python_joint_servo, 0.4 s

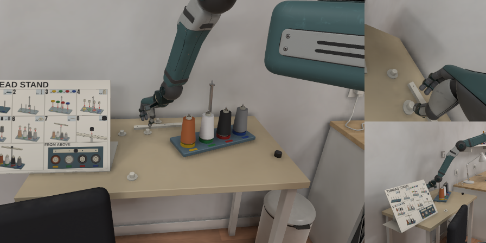R joints 17 100 54 -22 0, 712 -179 840, 20 -6 -98, 94 -28 21, 30, tips 15 24 124, 24 69 126, 6 70 126. Torso joints 929. Base. Camera 22 497 1309, 54 -72 -44, -79 -61 3
arm.servo_j([0.290, 1.737, 0.936, -0.386, 0.001])
arm.gripper.move(0.030)
arm.move_thumb(0.015, 0.024, 0.124)
arm.move_index(0.024, 0.069, 0.126)
arm.move_middle(0.006, 0.070, 0.126)
torso.move(0.929)
base.move(0.000, 0.000, 0.000)

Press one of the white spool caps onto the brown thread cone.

arm.servo_j([0.290, 1.863, 0.759, -0.335, 0.001])
arm.gripper.move(0.024)
arm.move_thumb(0.015, 0.028, 0.125)
arm.move_index(0.024, 0.062, 0.126)
arm.move_middle(0.006, 0.064, 0.126)
